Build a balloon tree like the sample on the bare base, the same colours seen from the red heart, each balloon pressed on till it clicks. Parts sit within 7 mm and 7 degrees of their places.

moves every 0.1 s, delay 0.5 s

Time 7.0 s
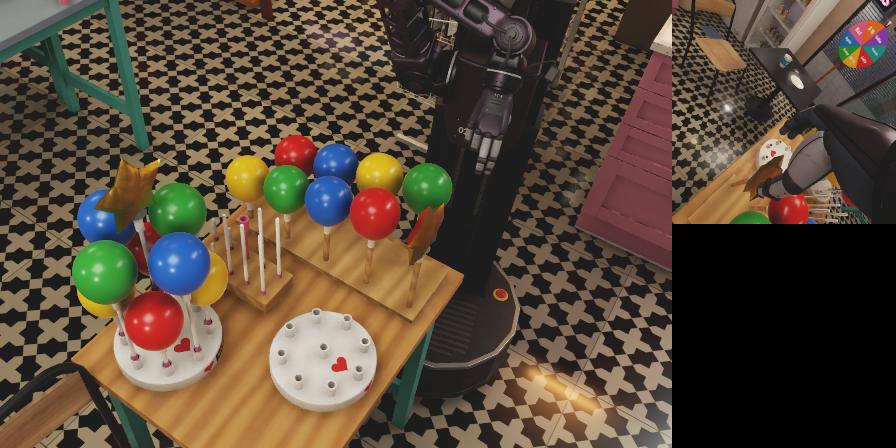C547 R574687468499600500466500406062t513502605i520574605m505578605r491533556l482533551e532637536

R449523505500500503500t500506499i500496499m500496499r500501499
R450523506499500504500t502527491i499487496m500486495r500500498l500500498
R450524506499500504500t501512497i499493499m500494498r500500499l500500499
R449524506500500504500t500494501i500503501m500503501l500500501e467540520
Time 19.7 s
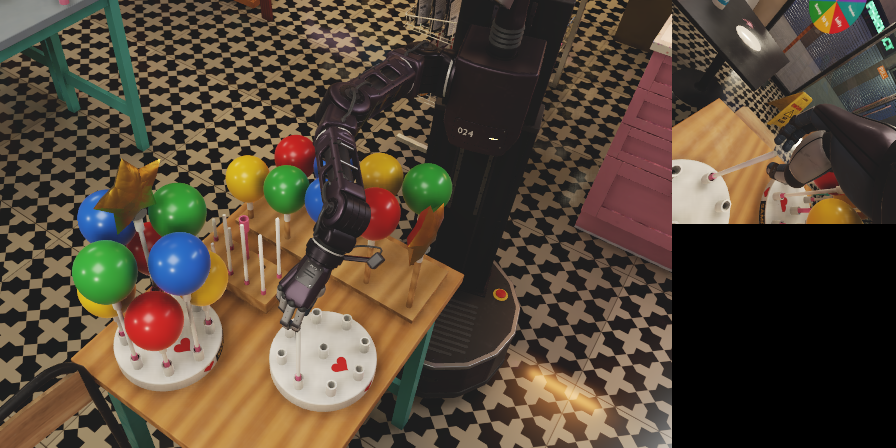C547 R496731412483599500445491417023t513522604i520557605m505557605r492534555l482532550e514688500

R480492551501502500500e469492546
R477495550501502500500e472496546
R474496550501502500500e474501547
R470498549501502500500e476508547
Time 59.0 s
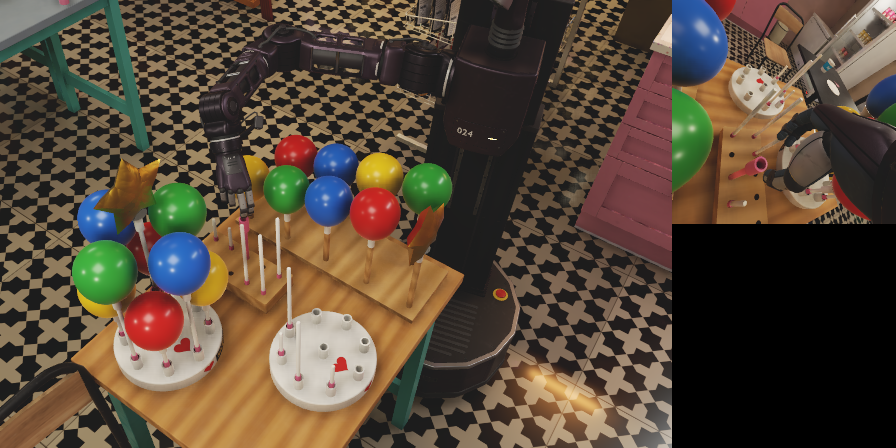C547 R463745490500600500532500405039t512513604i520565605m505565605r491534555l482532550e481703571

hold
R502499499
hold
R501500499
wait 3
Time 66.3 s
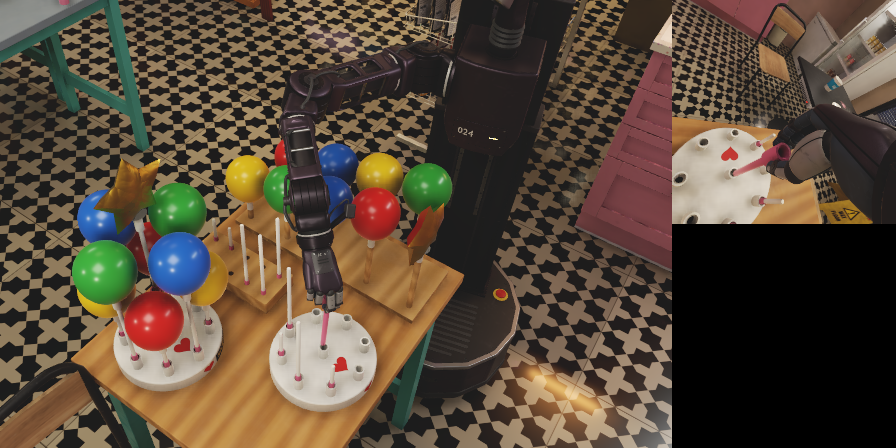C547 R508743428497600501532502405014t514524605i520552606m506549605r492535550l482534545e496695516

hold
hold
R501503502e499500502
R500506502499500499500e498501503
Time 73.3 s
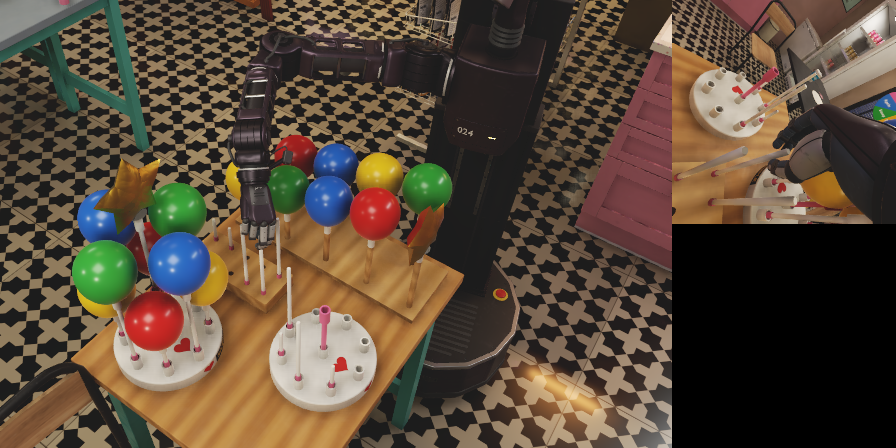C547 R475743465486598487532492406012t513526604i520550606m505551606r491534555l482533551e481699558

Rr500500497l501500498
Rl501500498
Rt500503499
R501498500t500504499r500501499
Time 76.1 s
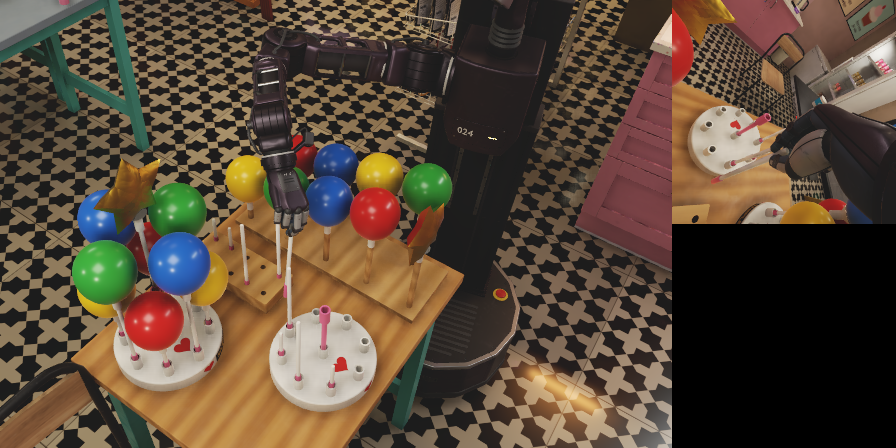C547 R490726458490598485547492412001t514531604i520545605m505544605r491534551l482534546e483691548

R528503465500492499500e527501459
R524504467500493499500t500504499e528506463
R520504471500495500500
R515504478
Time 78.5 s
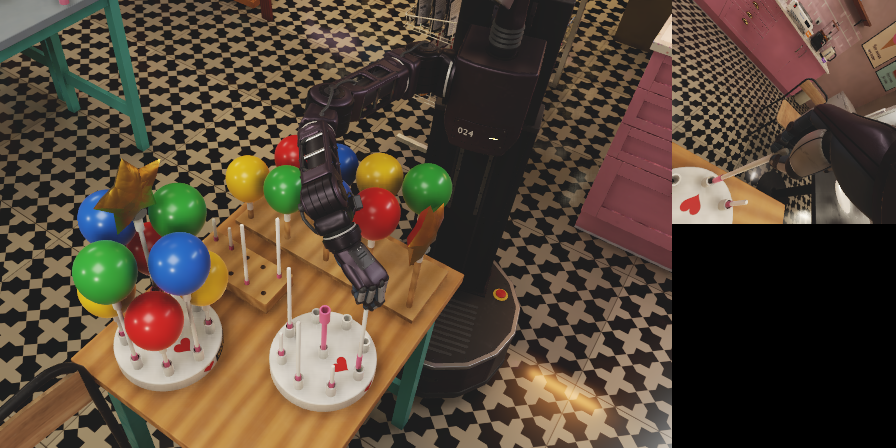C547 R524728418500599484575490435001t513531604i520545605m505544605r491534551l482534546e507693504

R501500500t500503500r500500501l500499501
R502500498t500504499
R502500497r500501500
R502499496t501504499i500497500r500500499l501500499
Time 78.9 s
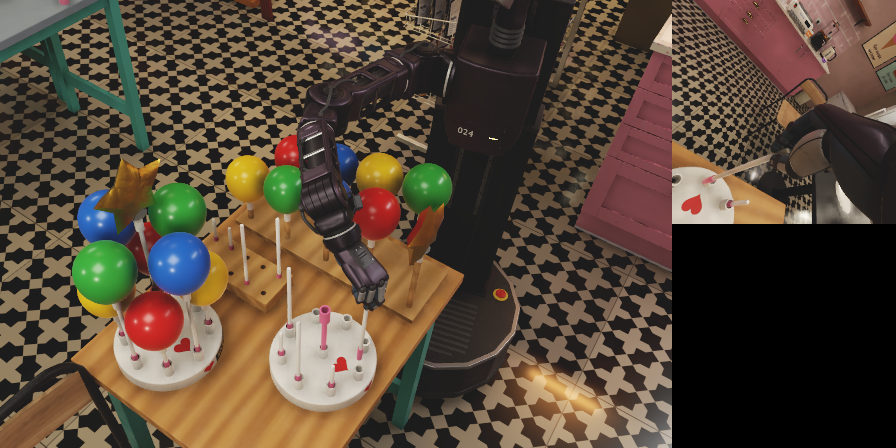C547 R525728419499599484575490435001t513531604i520545605m505545606r491534551l482534546e506693505

R501499496
R501499496
R502499496
R502499496t500502500
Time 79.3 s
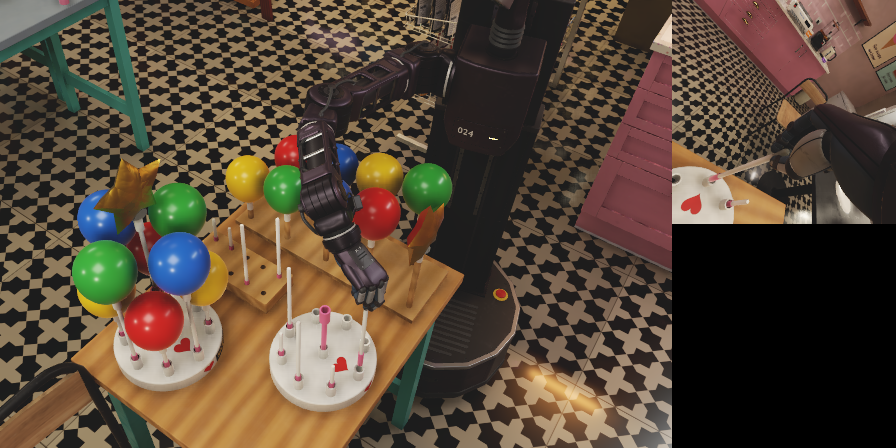C547 R524728418499599484575490435001t513531604i520545605m505544605r492534552l482533547e507693504

R502500498i499498499r500500501l500500501
R502500499500500501500t500501500
hold
R501499501r500500501l500500501
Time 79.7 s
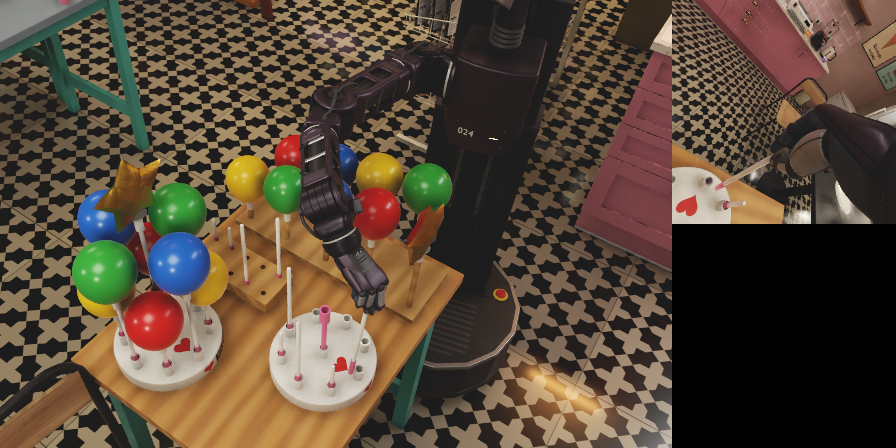C547 R524728416500599484575490435001t513531604i520545606m505545605r492534551l482533546e509694502

hold
Rr500500501
R502498504t500501499i500499499r500500501
R502497511i500499500
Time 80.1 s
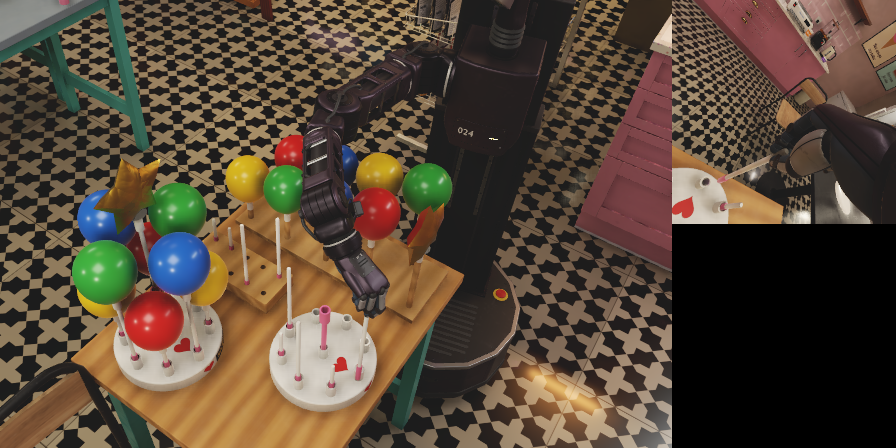C547 R525728415499599484575490435001t513531605i520544606m505545605r492534552l482533547e511694501

R502497516l500500501
R502496518
R502497514
R502498507
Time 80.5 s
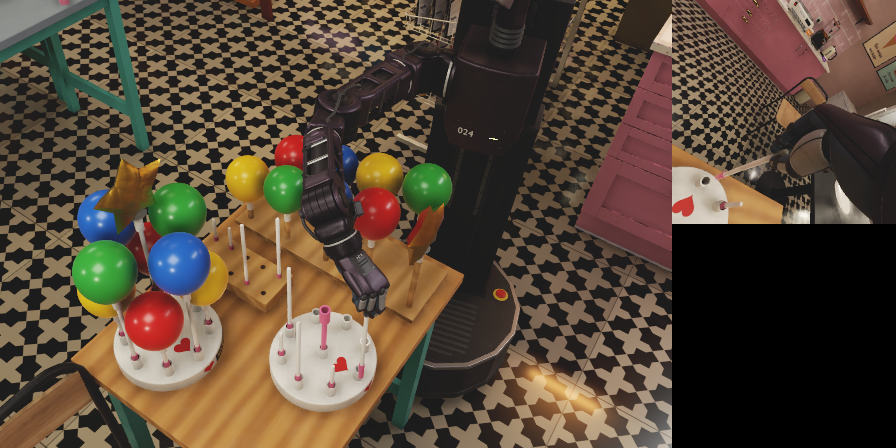C547 R525728415499599484575490435001t513530605i520544606m505545605r492534553l482533548e511694501

hold
hold
hold
R506499502e500496501
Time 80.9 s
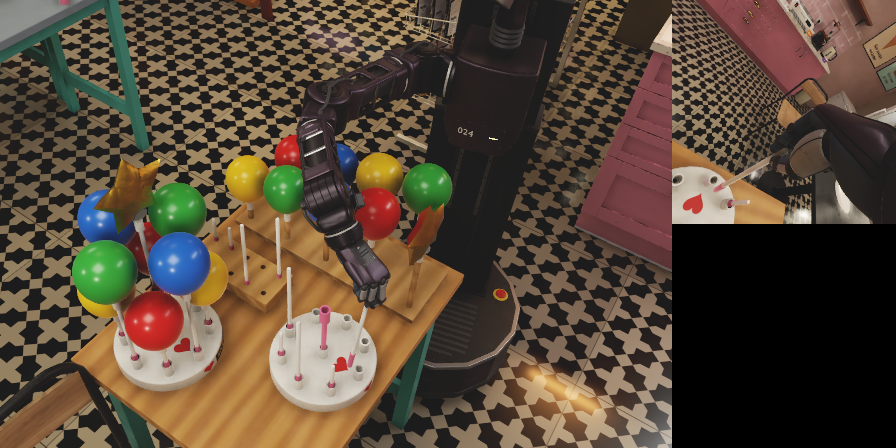C547 R525727420499599484575490435002t513530604i520544606m505545605r492534553l482533549e505693506

R511499502
R513499502500500500500
R513500502
R508500502
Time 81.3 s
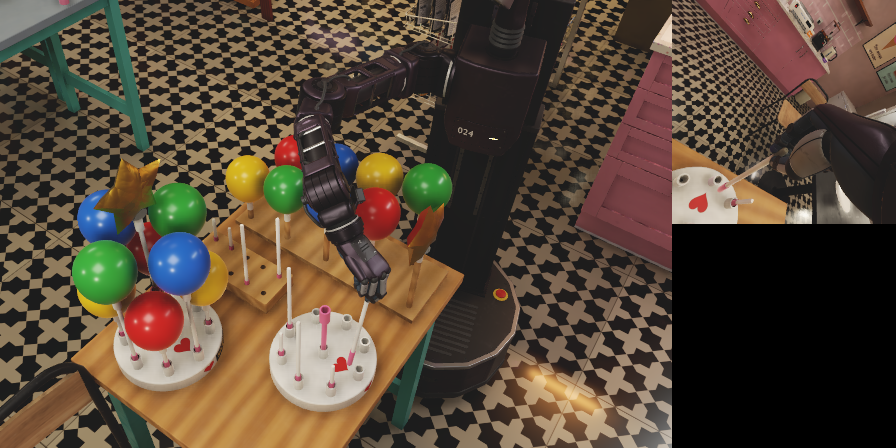C547 R525727422499599484575491435002t513530604i520544606m505545605r492534553l482533549e503692508

hold
hold
R500500499
R499502498
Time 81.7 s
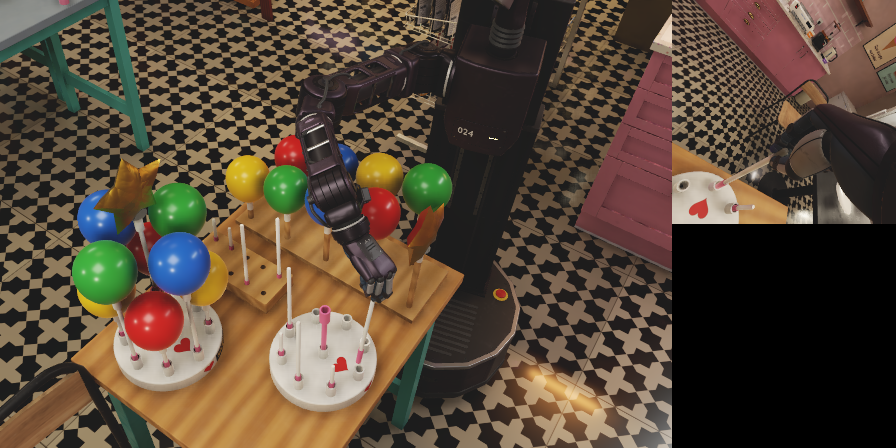C547 R528727422499599484575490435002t513530604i520544606m505545605r492534553l482533549e503691508

R500503497
R500503497
R499505497
R499507496
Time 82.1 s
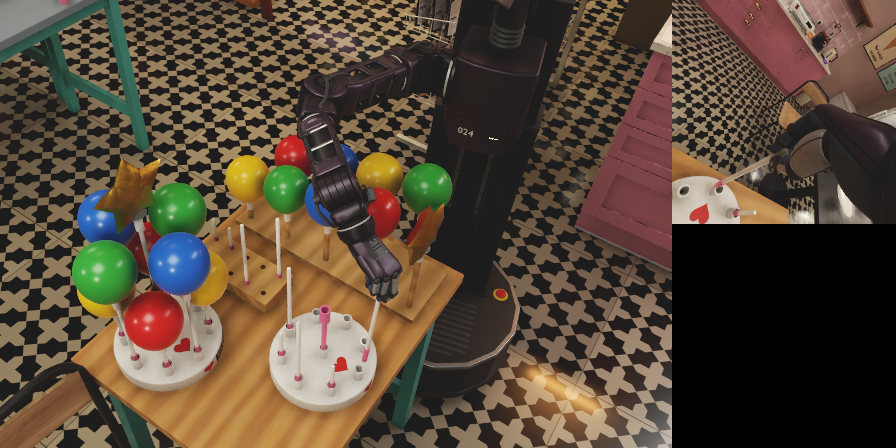C547 R530727422499599484575490435002t513530604i520544606m505545605r492534553l482533549e503691508

R498507494501500499500
R496506493503500498500
R493507491505500496500
R492509491505500495500i499498499
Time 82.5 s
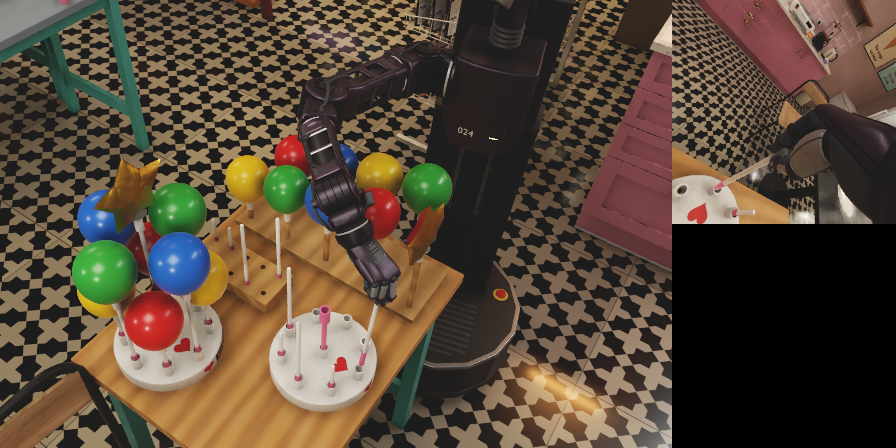C547 R529728421499599484575490435002t513530604i520544606m505545605r492534553l482533549e504692507

R495506493
R499503498501500499500t501502500
Rt501504499m500499499r500500499l501500499
Rt501505499i500498499
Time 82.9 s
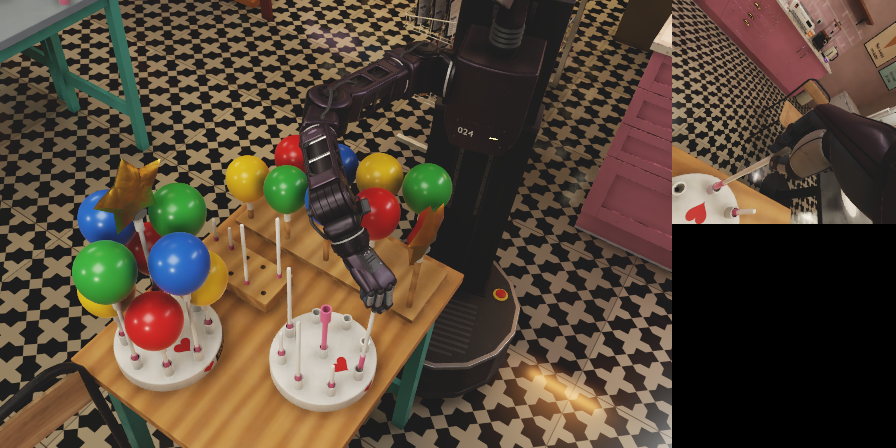C547 R528731419500599485575490435002t513530604i520544606m505544605r492534553l482533549e507695504

R501499500t500503499m500499500l500500498
R501495500t500503499r500500499
R502490501t500504499
R502487501m500498499r500500499
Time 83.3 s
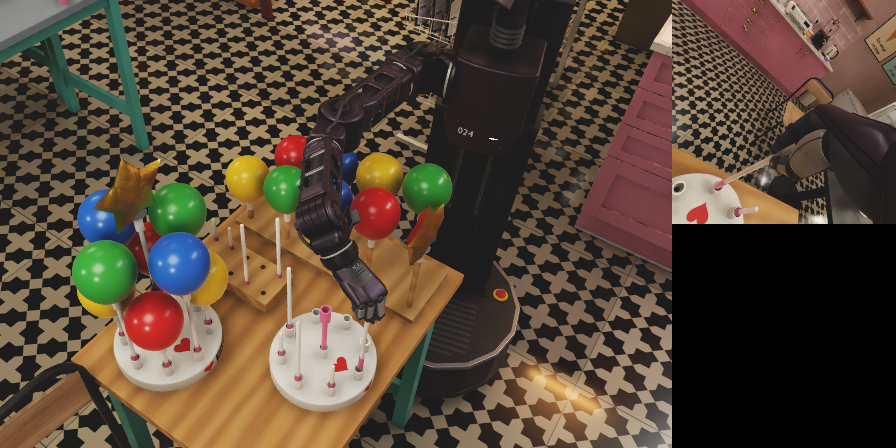C547 R525734416506599491574489434002t513530604i520544605m505544605r492534553l482533549e512698499

R501488501t500503499
R501492501
Rt500502500i499499500m500499500
Rr500500501l501500501
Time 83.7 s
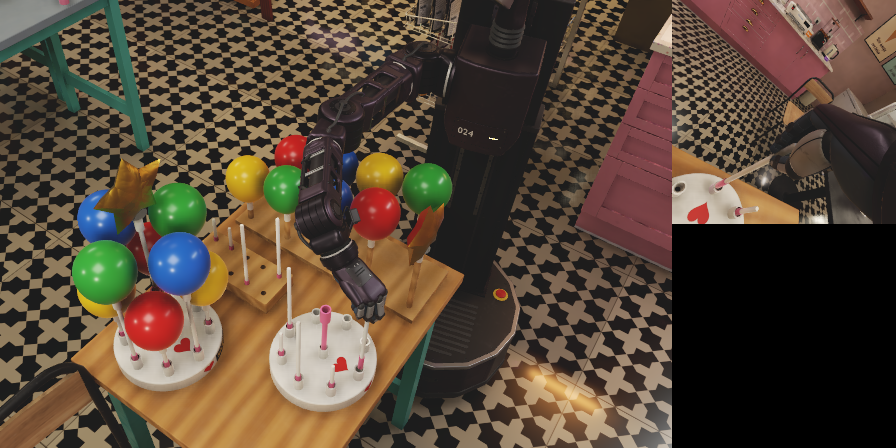C547 R525733416506599491574490434001t513531604i520543605m505545605r492534552l482533547e513697499

Rt500503499
Rt500502499
R501501500
R501503500
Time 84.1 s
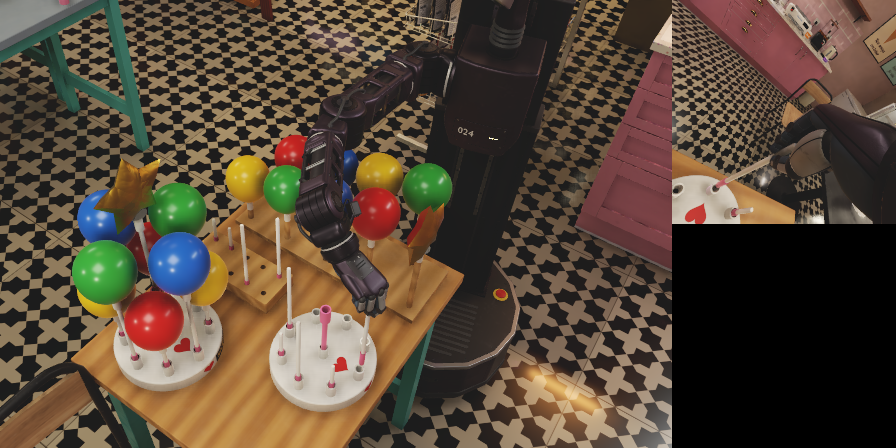C547 R525729416506599491574489434001t513531604i520543605m505544605r492534552l482533547e513695498

R501504500r500500501
R500503501t500502500l500500501
R500503501
R500503500
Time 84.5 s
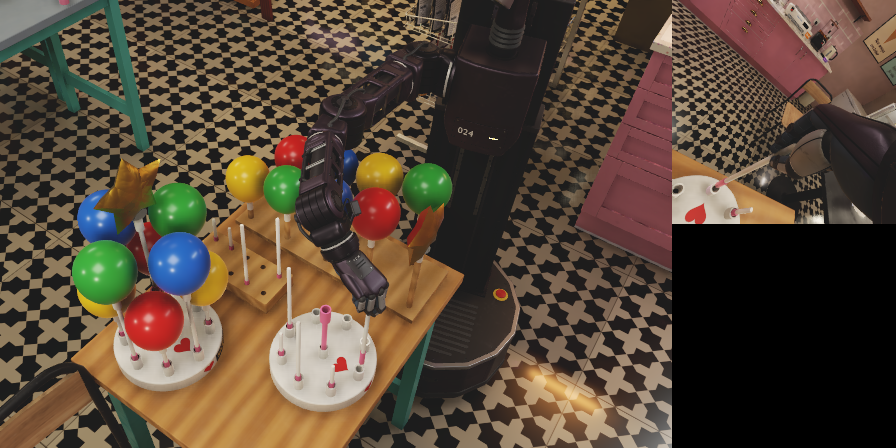C547 R525729416506599491574489434001t513530604i520544606m505545605r492534552l482533547e513695498

R500503500i500499500
R501503500
Rt500501499
R501500501i500499499
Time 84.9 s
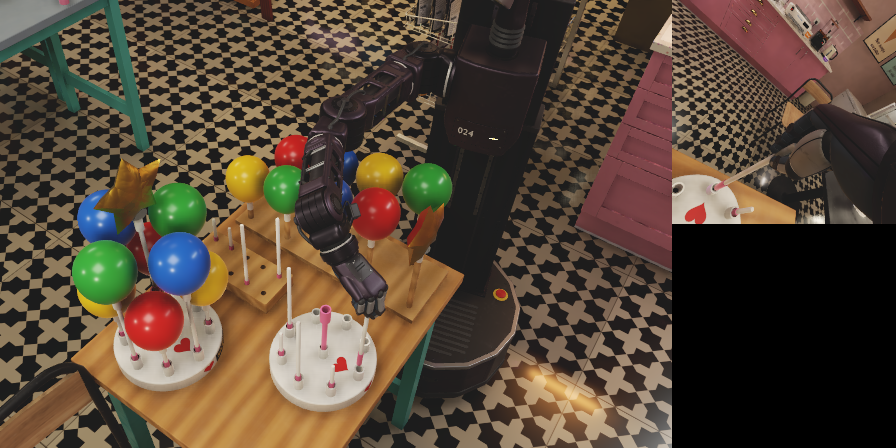C547 R525730416506599491574489434002t513530604i520544606m505545605r492534553l482533548e513696498

hold
hold
R503499501
R504500501t500505499i499499500m500499499
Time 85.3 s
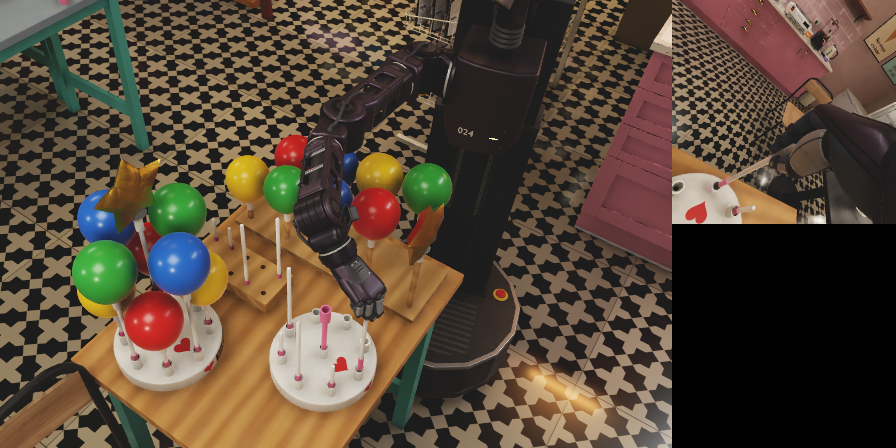C547 R525732416506599491574489434002t513530605i520544606m505545605r492534553l482533548e514697498

R504503500i499498500r500500499l500500499
R504507499m500498499r500500498
R503511499t500503499l500501498
R501512499i500498499
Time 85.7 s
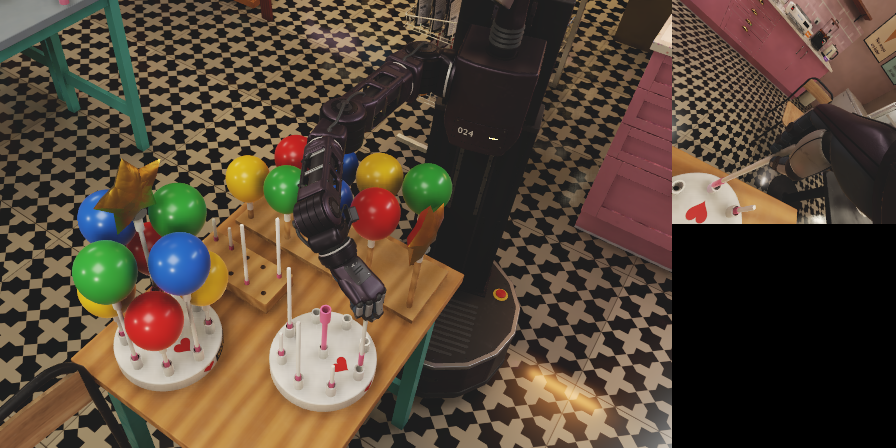C547 R525732416506599491574489434002t513530604i520544605m505544605r492534553l482533548e513697498

R500510500t501501500m500499500
Rr500500501l500500501
Rm500501500
hold
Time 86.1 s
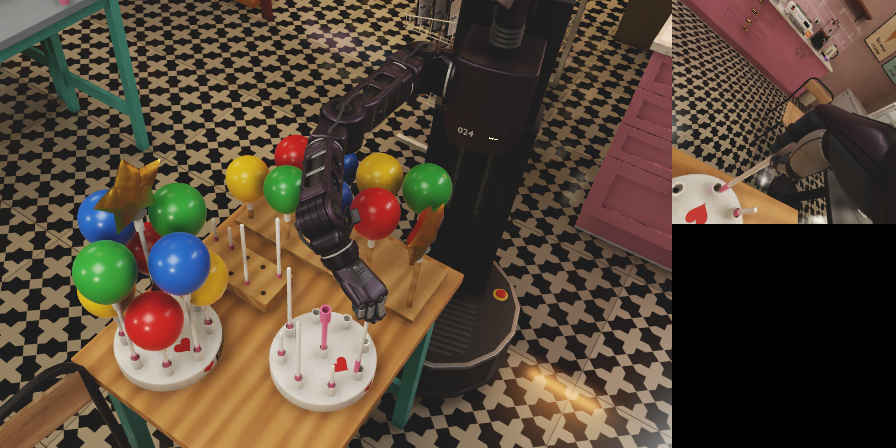C547 R526734415506599491574489434001t512531604i520544606m505545605r492534553l482533548e513698498

R502499501i499499499r500500501
R502496501t500501500l501499501
R501492501
R501489500
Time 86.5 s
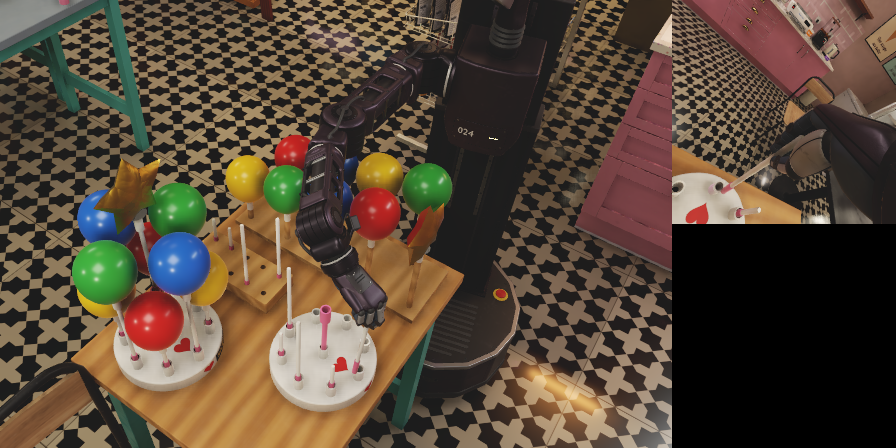C547 R526737415506599491574489434001t512530604i520544606m505544605r492534552l482534546e514700498

R502488500i500499500
R502492501
Rr500500501
hold
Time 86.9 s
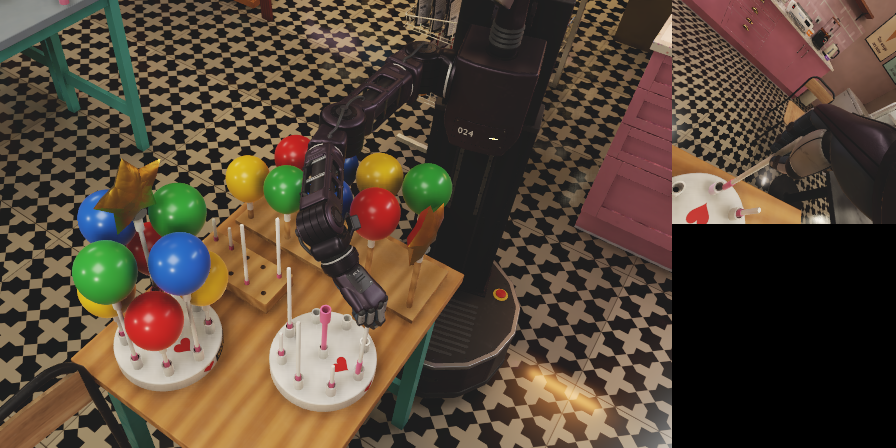C547 R526736415506599491574490434002t512530605i520544605m505544605r492534553l482533548e513700498

hold
R501500503e497496501
R501501505
R501501506
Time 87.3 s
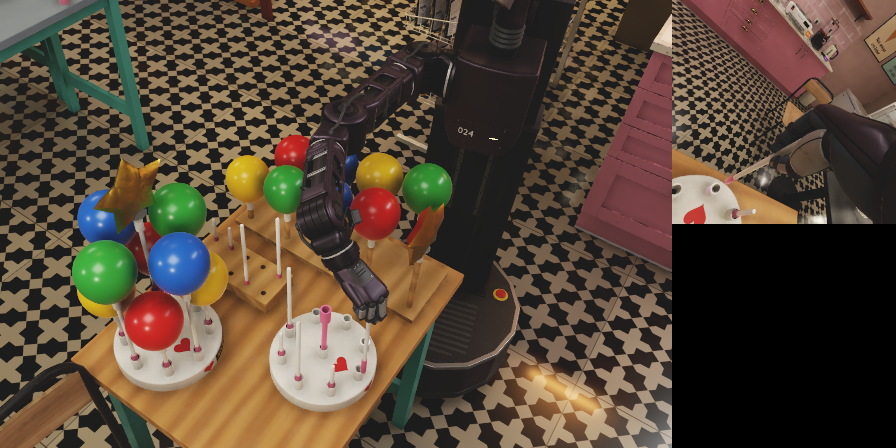C547 R526733415506599491574489434002t512530605i520545605m505545605r492534553l482533548e514698497

R501502506t501502499
R501502506
R501501506
R502501506t501501500
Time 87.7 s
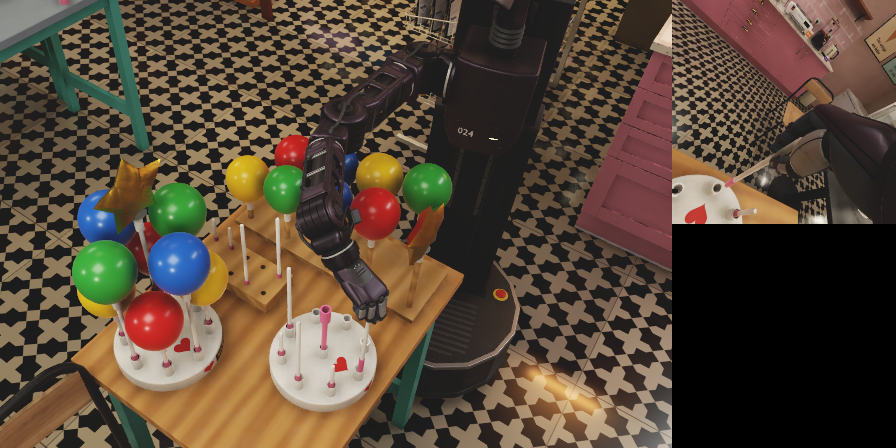C547 R526733416506599491574490434002t512530605i520545605m505545605r492534554l482533549e514697498

R501501505t501504499i499497499m500499500r500500499
R501501504r500500498l500501499
R501500502
Rt500503499
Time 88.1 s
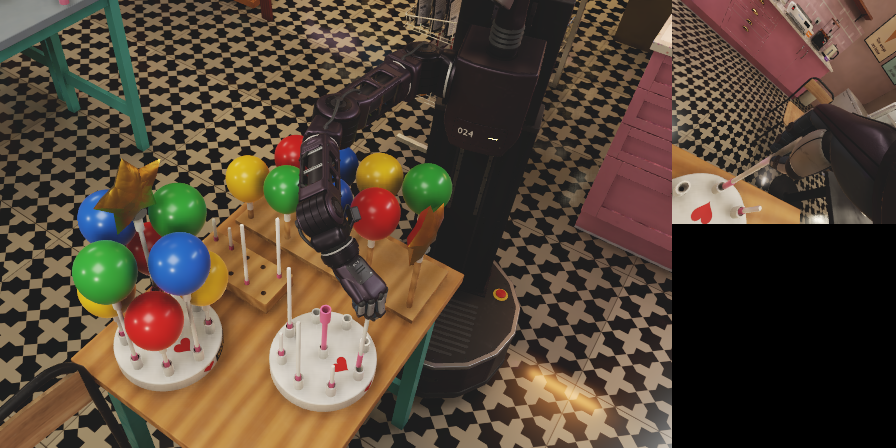C547 R526734417506599491574489434002t513530604i520545606m505545605r492534554l482533549e510697501

Rt500502500
hold
R502498499t501502500i500498500
R502498498r500500501
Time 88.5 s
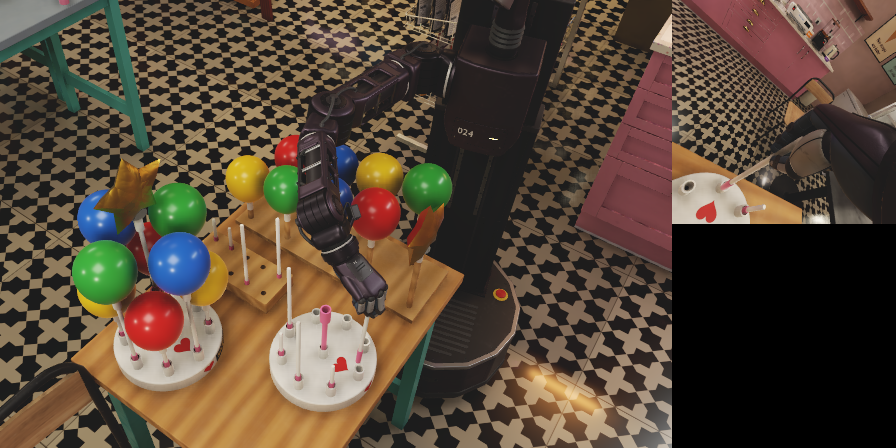C547 R526735419506599491574489434001t513531604i520544605m505544605r492534553l482533548e508697503

R503499497t501502499l500499501
R503501497
R503504496
R502507495m500501500
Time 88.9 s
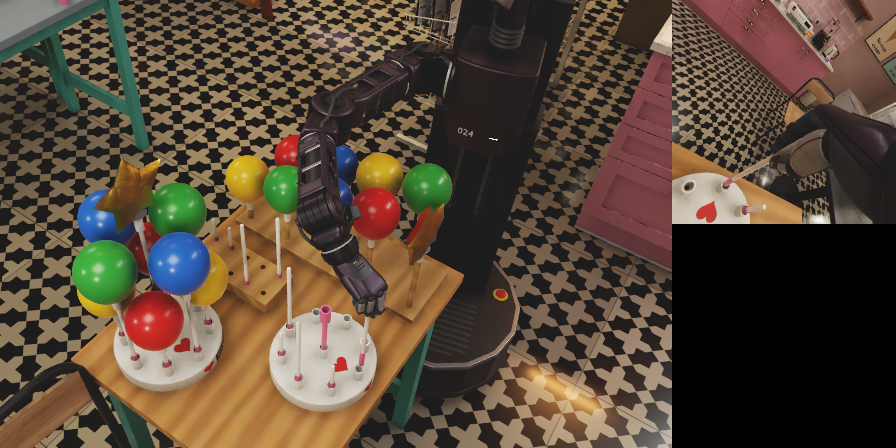C547 R526735419506599491574489434001t512530605i520544605m505544605r492534552l482534548e508697503

R500510496500500499500
R498512498501500498500t500501500
R498509500m500499500r500500501
hold
